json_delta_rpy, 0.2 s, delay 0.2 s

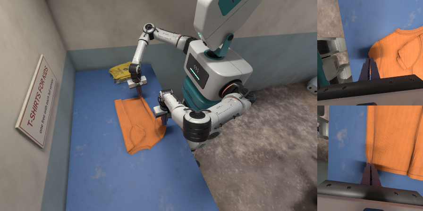R 388 -254 34, -14 -1 -99, 99 4 -14, 3. L 310 63 78, -7 0 -100, 100 4 -7, 5. Base. Camera 570 531 858, -26 -60 -76, -94 32 8

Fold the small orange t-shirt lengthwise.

{"right": {"position": {"x": 5.3, "y": 0.4, "z": 4.3}, "rotation": {"roll": -0.1, "pitch": 2.1, "yaw": 0.0}, "grip": 0.04}, "left": {"position": {"x": 18.1, "y": 0.9, "z": 11.8}, "rotation": {"roll": 0.2, "pitch": 1.3, "yaw": 0.0}}}
